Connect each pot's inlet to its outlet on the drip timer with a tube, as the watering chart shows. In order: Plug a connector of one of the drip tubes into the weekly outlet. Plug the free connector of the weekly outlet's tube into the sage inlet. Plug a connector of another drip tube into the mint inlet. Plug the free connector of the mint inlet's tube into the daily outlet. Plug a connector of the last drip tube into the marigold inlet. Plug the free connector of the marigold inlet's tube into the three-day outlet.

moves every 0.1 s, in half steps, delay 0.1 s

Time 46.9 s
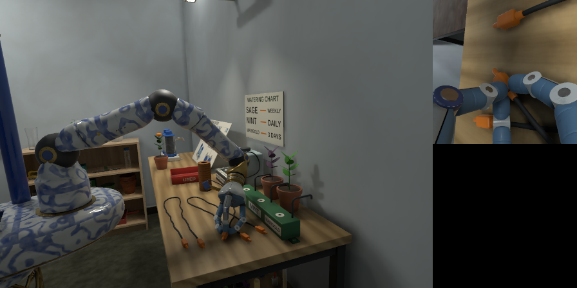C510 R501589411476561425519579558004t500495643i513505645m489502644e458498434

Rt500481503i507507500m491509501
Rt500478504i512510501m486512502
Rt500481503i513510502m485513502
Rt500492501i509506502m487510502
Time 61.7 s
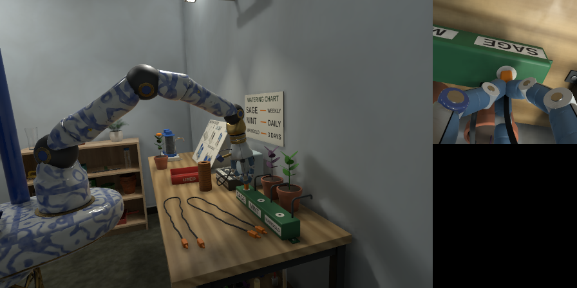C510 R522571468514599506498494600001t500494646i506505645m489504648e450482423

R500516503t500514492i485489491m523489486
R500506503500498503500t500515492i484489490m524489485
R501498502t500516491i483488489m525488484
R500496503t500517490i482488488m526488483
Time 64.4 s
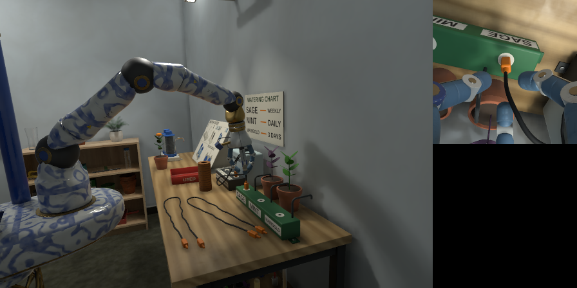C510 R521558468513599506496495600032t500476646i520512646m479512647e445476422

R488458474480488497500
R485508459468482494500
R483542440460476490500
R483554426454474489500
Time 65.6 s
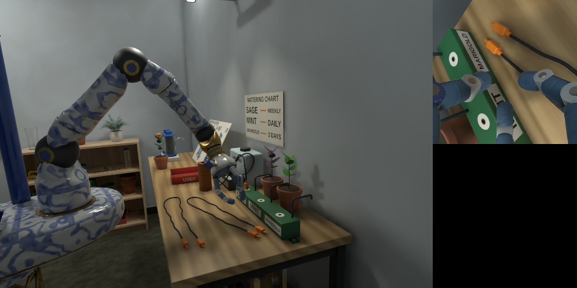C510 R512575430541576449456565561032t500476646i520512646m479512647e440470429

R507526485
R502508496500500500500
hold
R500500500
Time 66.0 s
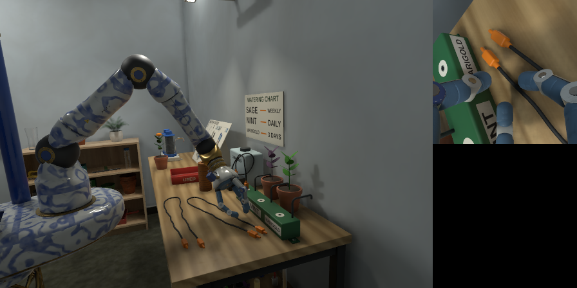C510 R514581427543573447455568557032t500476646i520512646m479512647e444474429

R502502499
R507510492
R513518488500498500500
R515524487
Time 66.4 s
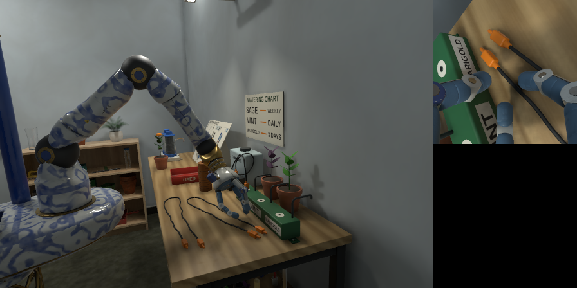C510 R514582426543573447454568557032t500476646i520512646m479512647e444475429

R512524486
R507520490
R505516494
R503510498
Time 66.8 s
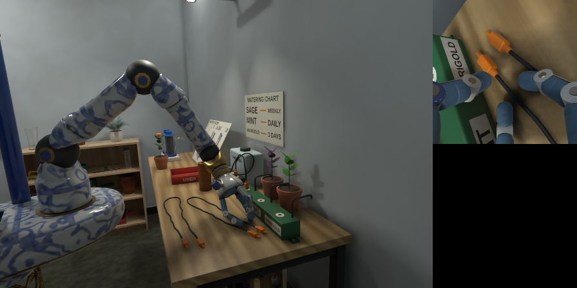C510 R517587423543573447454568557032t500476646i520512646m479512647e447478428

hold
R500502500
hold
Rm500501500
hold
Rt500497501i503503501m497503500
R500502497t500491501i509506501m491507500
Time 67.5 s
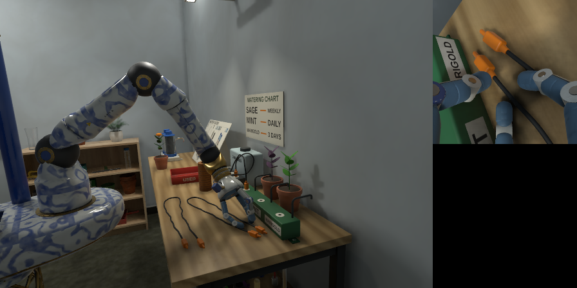C510 R518589423543573447454568557031t500476646i520511646m479511647e448479428

R499500496t500488500i514509500m486510499
R496500488i515510500m486510500
R493500483i514510500m487510500
R489502478i512509501m490508501
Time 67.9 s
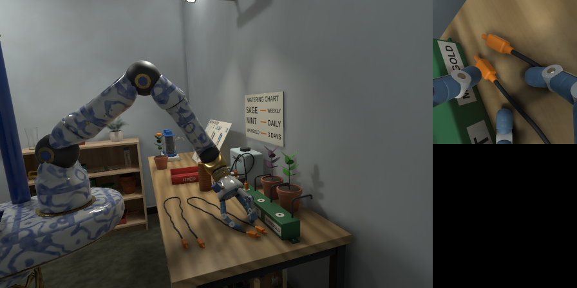C510 R517588422543573447454568557050t500465647i528515645m472516645e447478428

R488504474i509508501m493507501
R489504471
R486504471i506506502m500505502
R485504473i504506502m503504502
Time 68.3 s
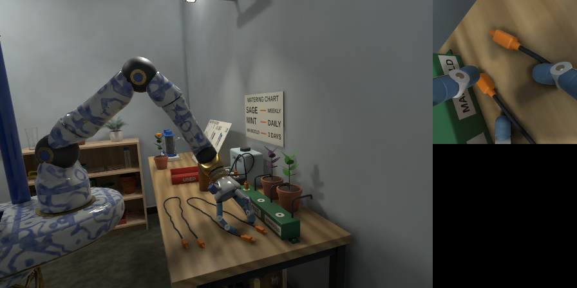C510 R515587417544573448454568557064t500464646i534519645m461520645e446476426

R486504478i503505502m505504502
R488506484m507503501
R490504490i503504502m507503501
R495492496497500500500i503504502m508503501
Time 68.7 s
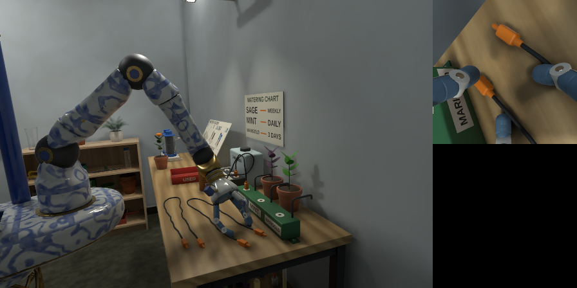C510 R512587413544573448454568557061t500464646i533519646m464519647e444474424

R500478503496496498500
R502464516490488493500i500500501m503499500e485482506
R503458525485484486500i496496499m500496499
R505472524485484486500
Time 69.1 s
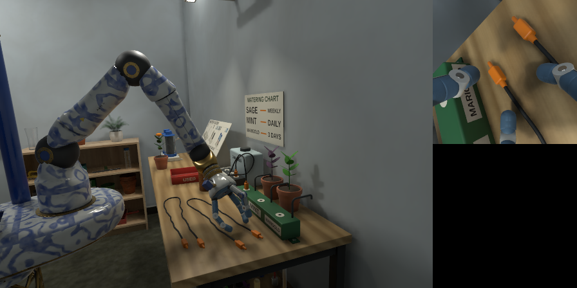C510 R512581415549569447454573551061t500464646i536523648m470522648e442472425

R504490519488488491500i496496499
R501498512494492495500
hold
R500500500
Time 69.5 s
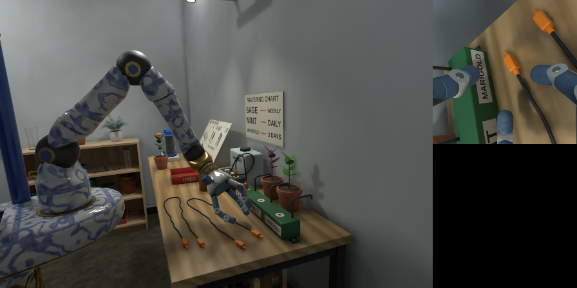C510 R513579418558561446455579542056t500464646i532518647m469518647e441471428

hold
R502502499t500502500i497498500m502498500
R507506490500504500500t500508500i492495500m507495500
R514514482500506500500t500511500i489494500m510494500
R521522475500506500500i493496500m507496500
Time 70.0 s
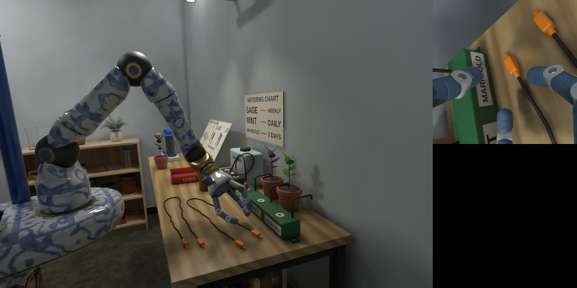C510 R514580417557561445456579543047t500468646i527516647m473516647e442472428

R527526470500506500500t500504499i493496498m506496498
R526530471500506500500t500501500i498499500m502499500
R521528477t500502500i497498499m503498499
R514520485t500508498i490494496m509495496
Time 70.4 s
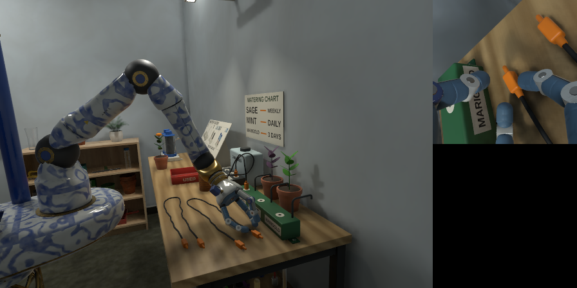C510 R519585411554562443457579544032t500475646i520512646m479512646e447478427

R508512491502500499500t500502500i499500500m501500500
R505510496t500504499i494496498m506497498
R500508500t500498501i505503502m496502502
R498504501
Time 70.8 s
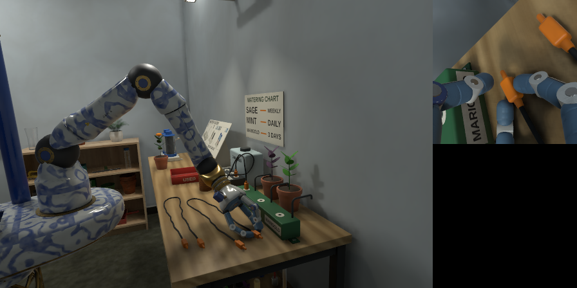C510 R521589409554562443458579545022t500479645i515509645m484509645e449481426

R500502500t500498501m496502502
Ri504503502
Rm497503502
Ri504504502
Ri504504502m496504502
Rt500502501i500502502m500502502
Rt500508500i494498501m505498501
R500504500i496499501
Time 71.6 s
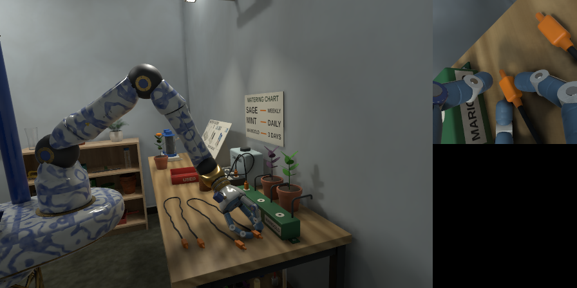C510 R521589409554562443458579545026t500478647i518509646m482510646e449481426

Rt500505497i493497497m507497497
Rt500510495i486493493m514493493
Rt500514493i480490488m520490488
Rt500513494
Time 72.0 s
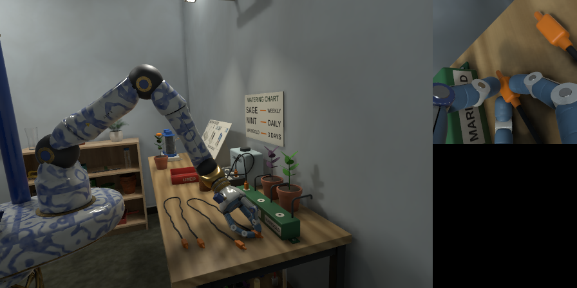C510 R521590409554562443458579545010t500489643i513504645m487505645e449481426

R500500500t500508496i481493489
hold
R500498500i480493489m519493489
R500484500i480493488
R498466501504502499500m520493488
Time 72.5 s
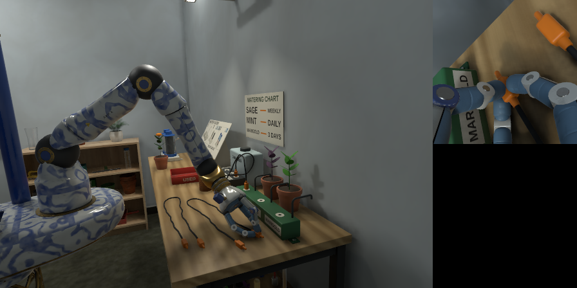C510 R521589409554562443458579545006t500492642i512503645m488504645e449481426

R499444506517510500500e467456482
R500430510529520499500e457448472
R500436513537526500500
R500452517543530501500i479494487
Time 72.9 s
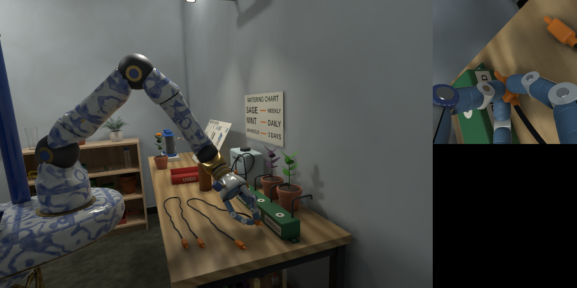C510 R521579410551568447462573557006t500492642i512503645m488504644e443473423

R501464519546534501500
R503472518546534501500
R504474519544536502500
R505474521544536502500
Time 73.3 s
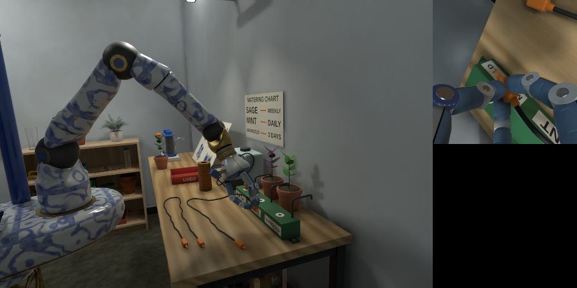C510 R521570415539583461480549585006t500492642i512503645m488504644e437467416

R506470525543536501500m520494488
R509466528544536500500
R512464533546534498500
R513466538545532497500e493504463
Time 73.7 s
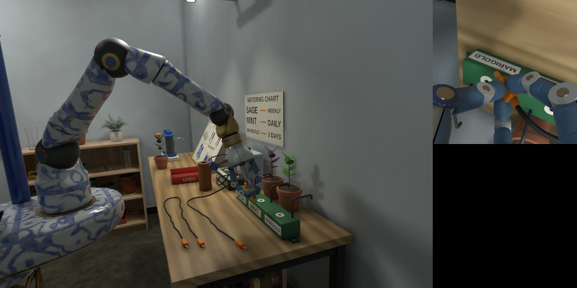C510 R522564421531593480505519598006t500492642i512503645m488504644e435467410

R510480540545532497500e495504466
R507492537544534495500i478495487m520493488e495504474
R508496534542538493500
R510496530540538490500
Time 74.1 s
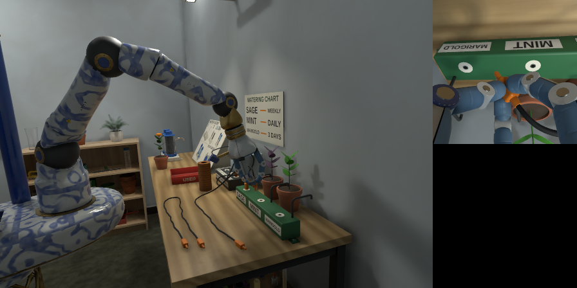C510 R524559429531595502527490596006t500492642i512503645m488504644e434467404

R511496524542538489500m521494488
R511502524542536489500
R511518522540534490500
R511534519537530493500t500506497
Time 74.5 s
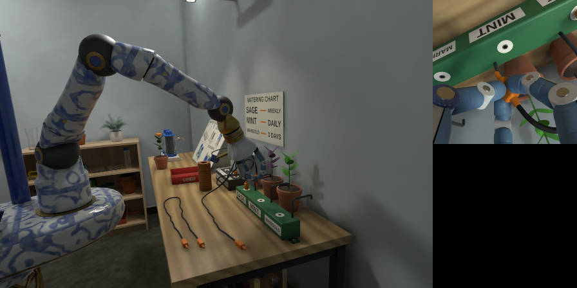C510 R527558437543588522553456573006t500492642i512503645m488504645e431467400

R508542514524520495500
R502542506512508499500
R500526503504502499500i477496487
hold
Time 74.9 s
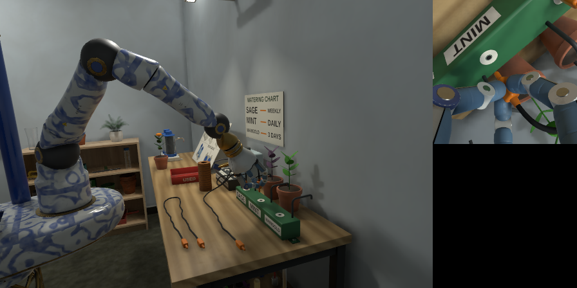C510 R529566440550581530561442554006t500492642i512503645m488504645e434471397

hold
hold
hold
R500504500502500499500t500507497i476495486m522493487
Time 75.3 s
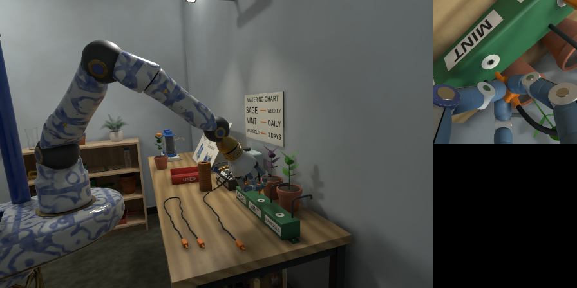C510 R529568440550581531561442554006t500492642i512504645m488504645e434471397

R503510500503500498500t500507496i475494485m523493486
R504514499502500496500
R503516500502500496500i475494484
R501514502t500507496
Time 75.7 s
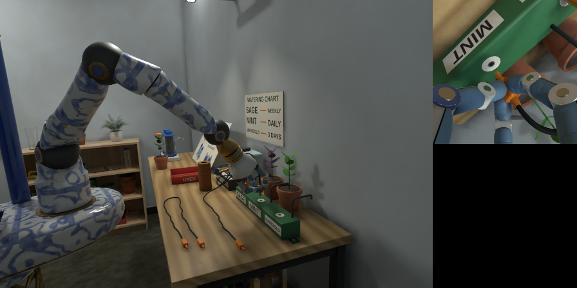C510 R530569440551580532560440553006t500493643i512504645m488505645e435473396

R500512500502500499500
Ri474495484m524492485
hold
hold
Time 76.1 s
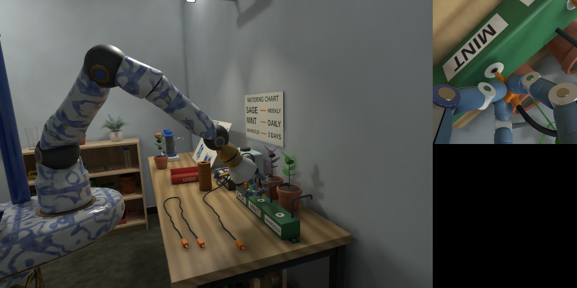C510 R530572440553578533559439552006t500493642i512504645m488505645e436474395

hold
R502502499t500510494i470492479m528490481
R502506499t500511493i469491478m529489479
R500508500
R498508501
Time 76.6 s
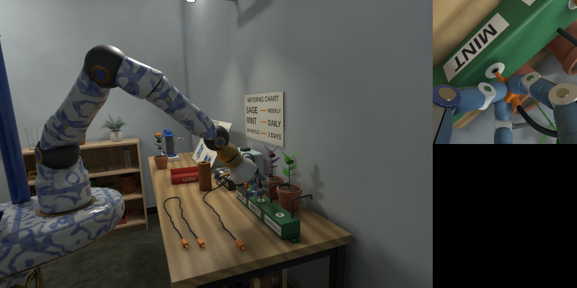C510 R530573440553578533559439552005t500494642i512504645m488505644e437475395

R499510498t500510494
R500510500i469491477
R500510500t500509495
R500512500m530489479
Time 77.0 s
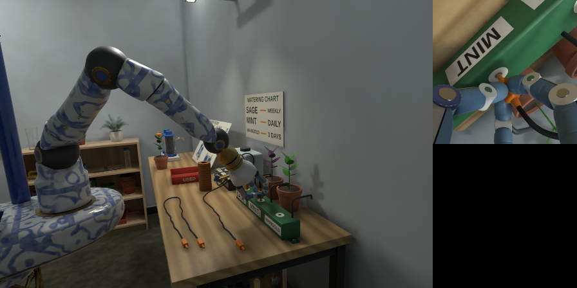C510 R530574440553578533559438552005t500494641i512505645m488505644e437475395

R500512500
Rt500508495i470491478
R501508502
Rm529489479
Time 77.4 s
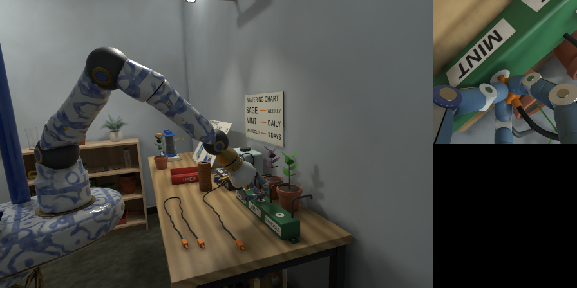C510 R530575440553578533559438552004t500495641i512505645m488505644e438476395

Rt500507496i469491478
hold
Rt500505497i476493485m523490486
R500504500t500502499i491498496m509497496
R500500500t500499500i501500500m500501500
R500500500t500499500i501501500m499501500
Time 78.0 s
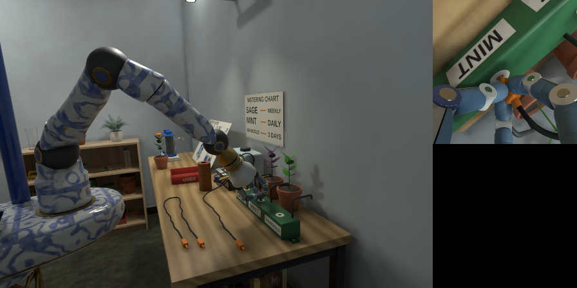C510 R530575440553578533559438552005t500495641i512505645m488505645e437476395

R500498500t500498500i501501500m499501500
R501496502498498501500t500497500i501501500m499501500
R504492502492494503500i501501499
R505488504476484511500m499501499
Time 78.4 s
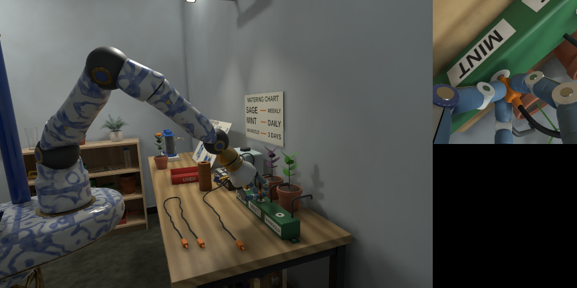C510 R530575440552579533559439553010t500492642i515506646m486507645e437475395

R506484505460472517500m500500499
R509480506453466520500
R509480506452464523500
R509482506455462526500
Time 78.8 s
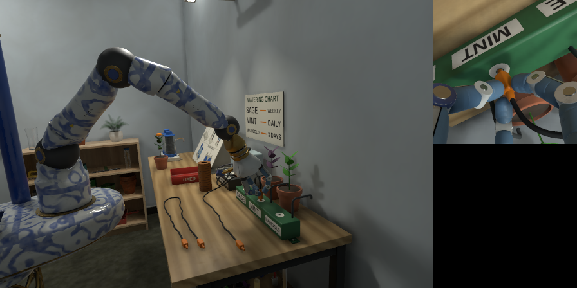C510 R531572440538590520552461576012t500490642i515507645m485507644e440474405

R508486507459462528500t500499501i500500501m500500501
R506492505468468524500t500495502i501501501m499501501
R502498503477478519500t500493504i501502502m498502502
R501500502487488512500t500493503i501502501m498502501
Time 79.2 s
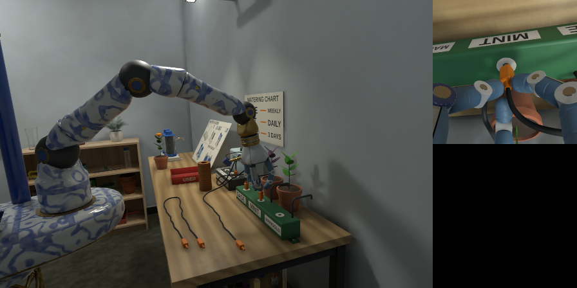C510 R532569441517598499533495594014t500489643i516507645m485507645e448481415

Rt500495503i501502501
Rt500497501
Rm499501500
Rt500502500i498499500m502500500
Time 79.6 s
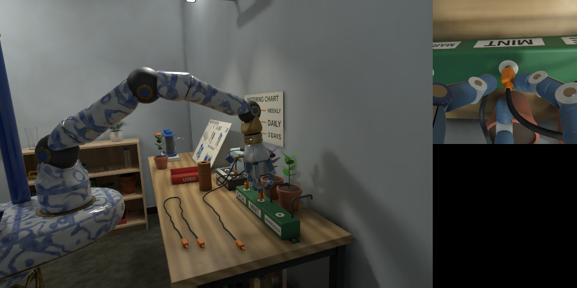C510 R532569441512599495528502596021t500482646i516509646m483509646e451484418

Rt500504500i496498500m504499500
hold
Rt500504500i496498500m503498500
Rt500504500i496498500m503498500
Rt500504500i496498500m503498500
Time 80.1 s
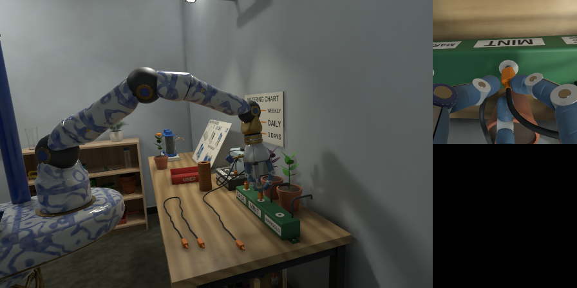C510 R532569441512599494528502596013t500486646i513507647m487508646e451484418

Rt500504500i495497500m504498500
Rt500504500i500500499m504498500
Rt500504500m504498500
Rt500504500m504498500
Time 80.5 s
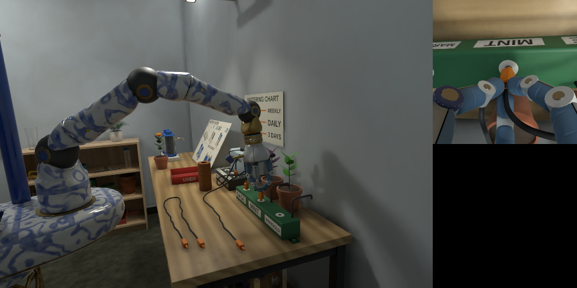C510 R532569441512599494528502596005t500491646i510506647m491506646e451484418

Rt500499500i501501500m504497500
Rt500505497i494496497m506496496
Rt500506497i492495497m507495495
R499504498
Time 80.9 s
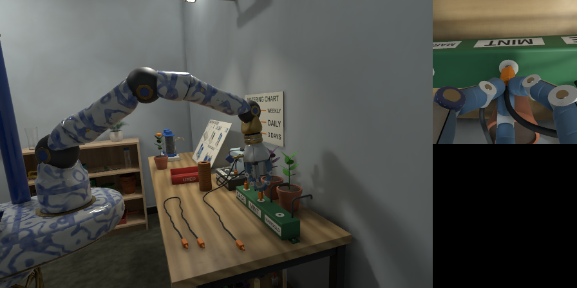C510 R532569441512599494528502596003t500492646i510506646m493505647e451484418

R499508498
R500514497500498500500
R500520497500496500500
R500526500500490500500t500506497i493495497m507495496
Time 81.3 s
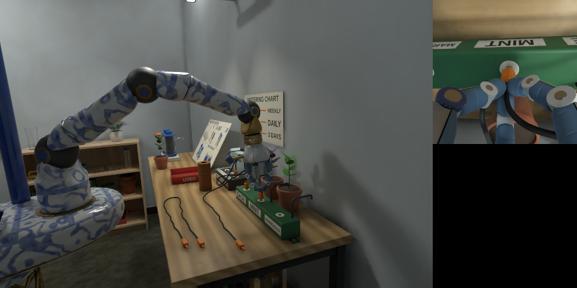C510 R532570441513599495527502596002t500493646i509506646m493505646e451484418

R500530500498486501500t500507497i492495496m509494495
R500530500498482501500t500508496i490494495m510494494
R499534498501478502500t500509496i489493495m511493494
R500538500501476502500t500509495i489493494m512493493
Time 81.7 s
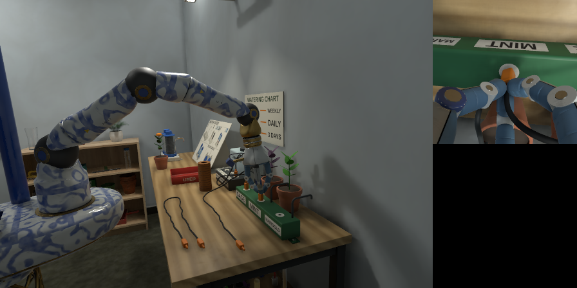C510 R532571441514599496516502599002t500493646i509506645m492505646e451484417

R500540500500476503500t500510495i488492494m513492492
R500540500498480504500t500511495i487491493m514492491
R500538500500486503500t500511495i486490493m516491491
R500530500500492503500t500512494i485490492m517491489
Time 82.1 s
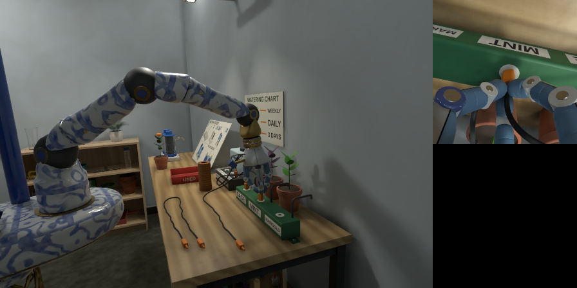C510 R532571441515599498501502600002t500493645i508507644m492504646e451485415

R500520500i486490493m516491490
R500510500i485490492m517491489
R500502500t500513493i484489491m518490488e502504493
R500500500t500514492i483488489m519490487
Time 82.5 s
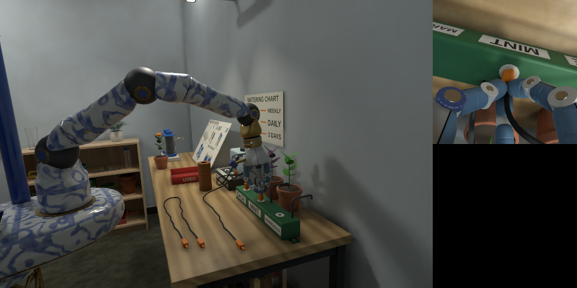C510 R532571441514599498498502600001t500493646i508507645m492504646e451485415

R500500500t500515491i482488488m520489486
Rt500511494i486491492m515492490
Rt500507497i492494496m510495494
Rt500504498i495495498m507497496
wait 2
Ri495496498m507497496
Rt500498499i500499499m501500498
R502500499t500486501i510504501m491507500
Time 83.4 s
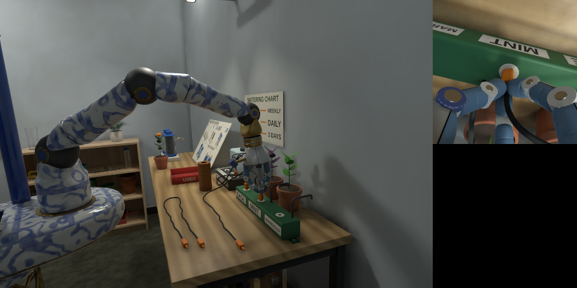C510 R532571441513599498498502600002t500493646i508506645m491504646e451485414

Rt500479500i517508501m484511500
R500500500t500480501i517509502m483510501
Ri511506501m488507501
hold
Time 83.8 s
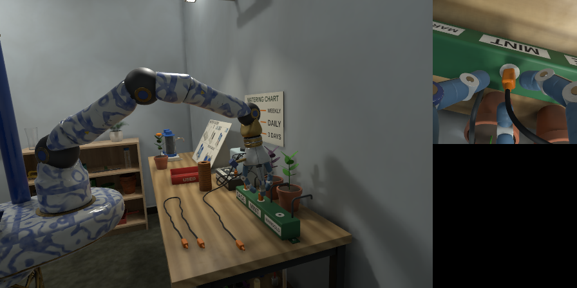C510 R532571441513599498498502600038t500472647i523514647m477513646e451485414

Rt500499500m498501500
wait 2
R500496500
R497484500
R496468501
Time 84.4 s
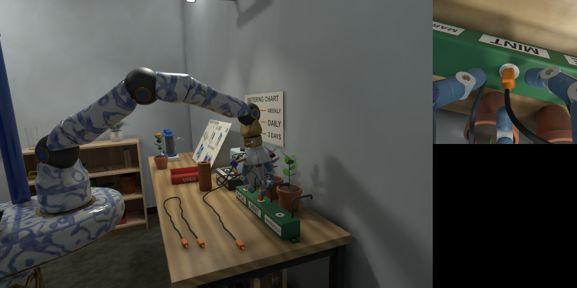C510 R532570441513599498498502600044t500470647i526515647m474515647e451485414

R491442502
R488420501
R487406500497500500500
R488410497494498499500
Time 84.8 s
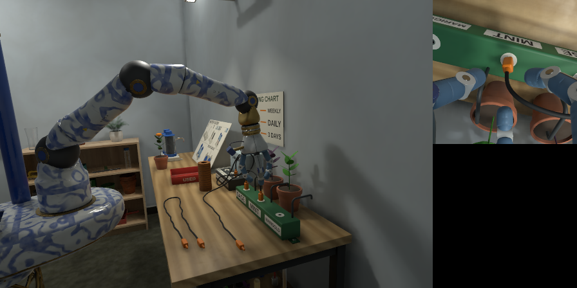C510 R530559441514599498498502600044t500470647i526515647m474515647e447479414

R479452485483496500500
R469504471467494499500
R458536457454490499500
R448548446449486498500e478474521
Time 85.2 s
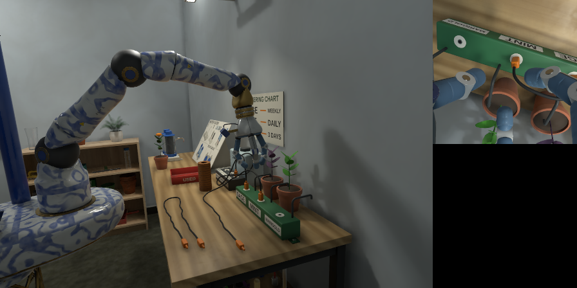C510 R525548437515598485496516599044t500470647i526515647m474515647e442472417

R443556440449484498500
R443562440449484498500
R444560444448482496500
R446556448448482496500
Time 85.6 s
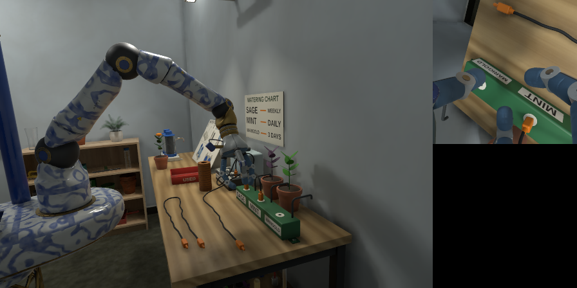C510 R515558425519588456487547587045t500470647i526515647m474515647e437467422

R457562442453484497500
R472568441462488499500e533536518
R489560451477492499500
R499544466
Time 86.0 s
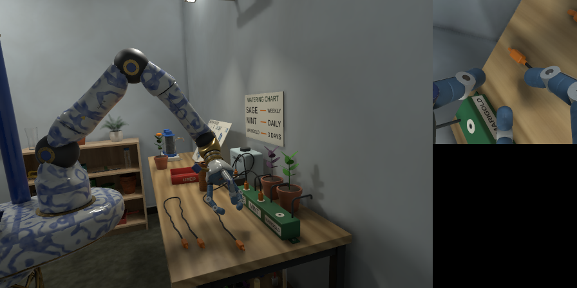C510 R505573411529564429478577561045t500470647i526515647m474515647e441471429

R501524482497500500500
hold
hold
hold
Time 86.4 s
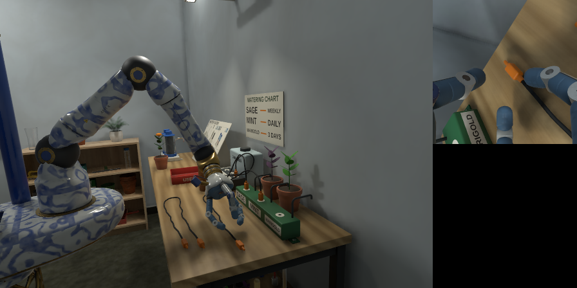C510 R505579406530561427478579557045t500470647i526515647m474515647e444475428

R504506495t500503500i497498500m503499500
R508514487t500505500i495497500m505498500
R511522477501500502500t500505500
R513528473t500505500i495497500m504497500
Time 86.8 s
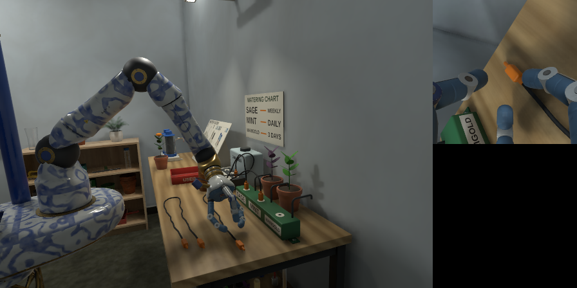C510 R506581404530561427478579557038t500473647i523514647m477514647e445476428

R513528473t500504499i495497498m505497498
R511528477t500502500i498499500m502499500
R505520484500500500500t500504499i494497498m506497498
R503514490t500500501i501500501m500500501
